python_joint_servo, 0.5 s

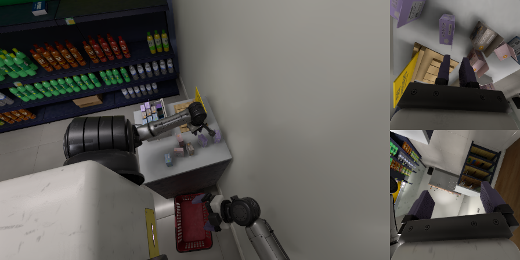R joints 58 12 -101 105 102 -68 64, 210 72 241, -71 19 -68, 18 -88 -44, 94. L joints -17 29 17 110 32 -99 -73, 299 466 151, 0 1 -100, -93 -37 0, 22. Torso joints 622. Base. Head 74 60. Camera 178 64 894, 13 48 -87, 96 -27 0
right.servo_j([1.010, 0.207, -1.759, 1.824, 1.778, -1.193, 1.113])
right.gripper.move(0.094)
left.servo_j([-0.290, 0.508, 0.290, 1.912, 0.557, -1.723, -1.268])
left.gripper.move(0.022)
torso.move(0.622)
base.move(0.000, 0.000, 0.000)
head.move(1.299, 1.052)

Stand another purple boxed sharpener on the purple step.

left.servo_j([-0.229, 0.469, 0.220, 1.870, 0.504, -1.705, -1.212])
